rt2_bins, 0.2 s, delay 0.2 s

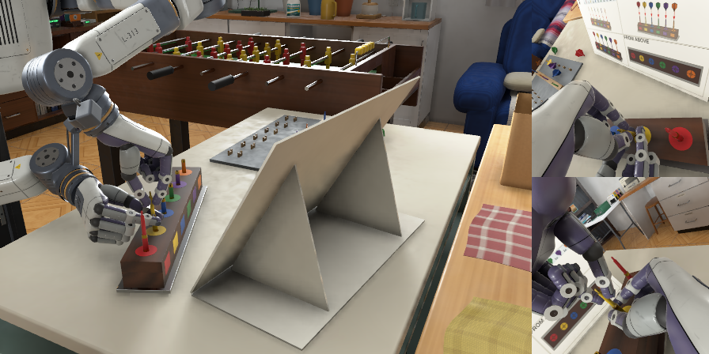R 512 37 72, 77 57 -27, 60 -80 0, 0, tips 15 37 124, 17 54 126, 7 44 67, -10 41 60, -21 40 54. L 511 38 109, 0 0 -100, -39 -92 0, 0, tips 15 -39 124, 17 -54 125, 7 -44 71, -10 -40 63, -21 -39 57. Base. Camera 1098 -397 448, -58 71 -40, 78 63 0

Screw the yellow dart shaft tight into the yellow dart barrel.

0 128 128 128 128 128 128 254 128 128 128 128 128 128 128 128 128 128 128 128 128 128 128 128 128 128 128 128 46 255 128 128 128 128 128 128 128 128 126 128 128 126 128 128 127 128 128 128
